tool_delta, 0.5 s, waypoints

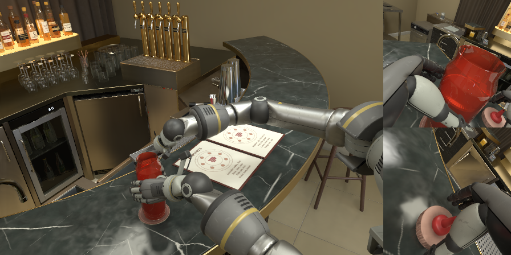R -175 655 837, 0 100 0, -98 0 22, 81, tips 13 -10 103, 18 89 104, 4 90 106, -10 90 103, -23 88 86. L -140 545 656, -20 54 82, 97 0 24, 81, tips 13 10 103, 18 -89 104, 3 -89 105, -11 -90 102, -24 -88 86. Camera 1786, -2 50 87, 100 5 0

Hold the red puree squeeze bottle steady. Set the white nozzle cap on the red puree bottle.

R500500515500500500500i500500500m500500500r500500500l500500500 L500500521500500500500
